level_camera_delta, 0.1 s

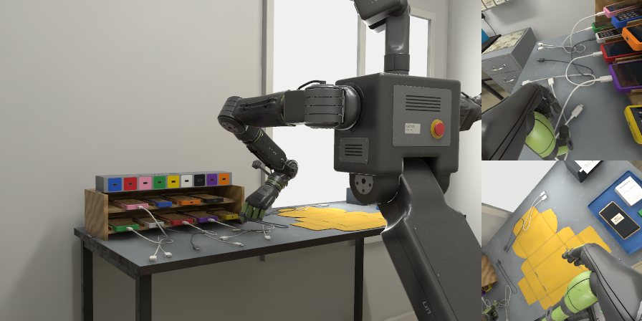R 566 33 1796, -79 42 -45, 4 77 64, 96, tips 15 -12 123, 21 106 124, 4 106 125, -13 107 122, -28 104 102. L 25 272 1498, -29 94 18, 55 1 83, 12, tips 17 -27 107, 17 -66 108, 7 -43 74, -10 -40 66, -21 -39 60. Base. Camera 303, 0 5 100, 100 -1 0

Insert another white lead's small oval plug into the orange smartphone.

R500500500 L492501495505496508501t500500500i501500499m500500499r500500499l500500500 B500500500
